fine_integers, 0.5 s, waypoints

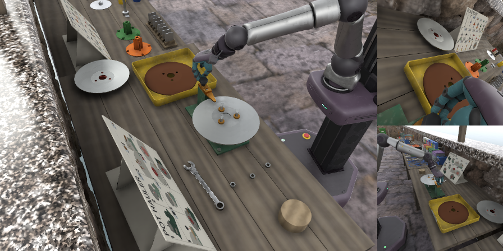R 650 -53 931, 0 -1 -100, 70 -71 1, 0, tips 1 47 118, 24 57 125, 6 56 124, -10 43 56, -22 42 51. Base. Camera 915 860 1674, -16 -66 -73, -98 22 1
64953,-5331,93069,28977,11833,-52,0,81,4689,11845,2376,5735,12507,600,5610,12388,-984,4262,5590,-2208,4175,5053,0,0,0

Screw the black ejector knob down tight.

65424,-3847,93087,29569,10449,132,436,1508,3838,12339,2342,5618,12467,614,5735,12405,-983,4162,5957,-2092,4076,5367,-7,11,4
